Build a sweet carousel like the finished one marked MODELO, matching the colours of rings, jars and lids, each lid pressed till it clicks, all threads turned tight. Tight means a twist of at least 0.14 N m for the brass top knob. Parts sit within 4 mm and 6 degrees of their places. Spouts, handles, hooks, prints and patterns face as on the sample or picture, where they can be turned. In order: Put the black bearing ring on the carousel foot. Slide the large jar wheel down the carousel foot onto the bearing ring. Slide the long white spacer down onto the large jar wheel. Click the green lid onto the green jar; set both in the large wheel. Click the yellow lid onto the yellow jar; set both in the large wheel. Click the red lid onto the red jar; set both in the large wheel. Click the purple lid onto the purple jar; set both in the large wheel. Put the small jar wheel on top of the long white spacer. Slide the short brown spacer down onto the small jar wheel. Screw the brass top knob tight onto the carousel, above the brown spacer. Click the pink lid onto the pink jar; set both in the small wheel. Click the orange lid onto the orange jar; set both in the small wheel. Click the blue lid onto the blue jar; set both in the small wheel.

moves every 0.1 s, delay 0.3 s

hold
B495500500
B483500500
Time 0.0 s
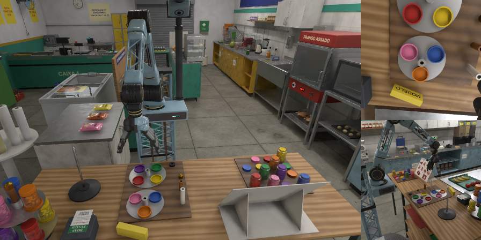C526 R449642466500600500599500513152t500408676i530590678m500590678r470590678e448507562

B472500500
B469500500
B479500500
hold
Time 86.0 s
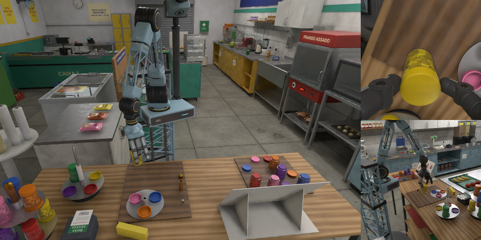C526 R429670501501600500551500414047t500463675i530606671m500534678r470595676e457505559

R429497487500498501500
R431497488
R436497488
R448498490499500501500
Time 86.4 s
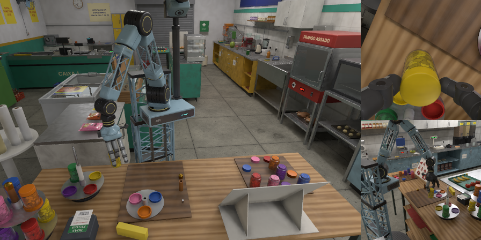C526 R400669496501600501554500416047t500463675i530606671m500534678r470595676e444509551

R464498493
R478499496t500512498i500501499m500478493
R490499498
hold
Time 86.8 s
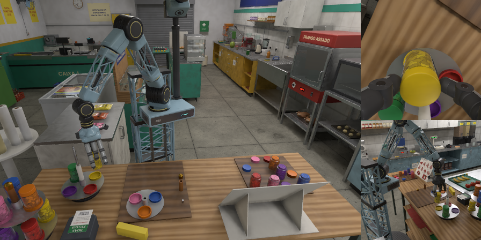C526 R378669492501600500555500416047t500463675i530606671m500534678r470595676e434514546

hold
hold
hold
hold
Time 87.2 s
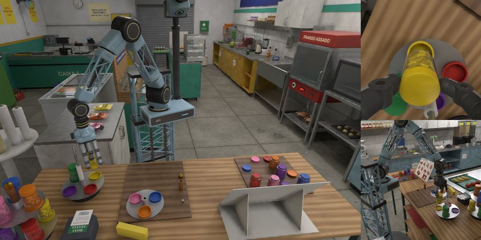C526 R375669492500600500555500416047t500462676i530603674m500533677r470595676e433515545

R501499501
hold
hold
hold
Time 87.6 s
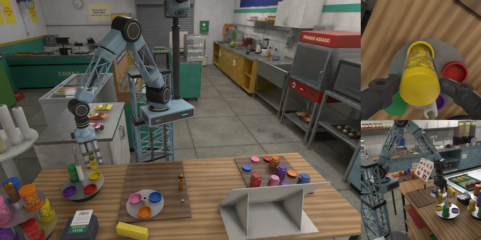C526 R375668492500600500555500416047t500462676i530602674m500533677r470595676e433514546

R502506500
R503514499
R503523499
R501527499
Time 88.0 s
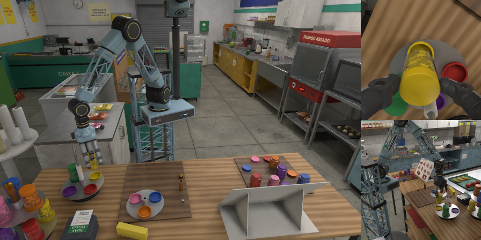C526 R375669492500600500555500416047t500462676i530602674m500533677r470595676e433514546

R501525501
R501518501
R501513500
R501510500
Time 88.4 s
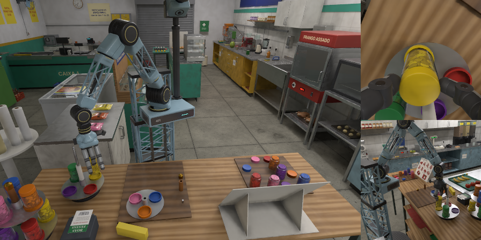C526 R376678492500600500555500416047t500462676i530602674m500533677r470595676e430518541

R500509500
R500509501
R500507501
hold
